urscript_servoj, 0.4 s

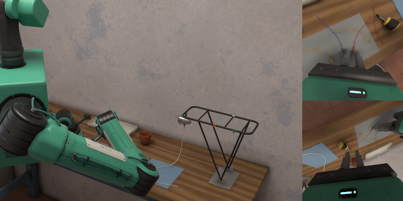R joints 57 1 -91 100 -141 67 -115, 408 235 888, 20 48 -85, -63 73 27, 18. L joints -40 19 11 134 15 -65 14, 313 370 797, 49 6 -87, 13 -99 1, 18. Torso joints 711. Camera 142 -1233 1796, 26 87 -42, 96 -27 3
servoj([0.9862, 0.0129, -1.5922, 1.7518, -2.4542, 1.1778, -2.0086]) # right
rq_move(213) # right
servoj([-0.7069, 0.3235, 0.1963, 2.3326, 0.2588, -1.1337, 0.2392]) # left
rq_move(214) # left
set_torso([0.711])

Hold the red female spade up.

servoj([1.0389, -0.0437, -1.7505, 1.7221, -2.5308, 1.1846, -2.1602]) # right
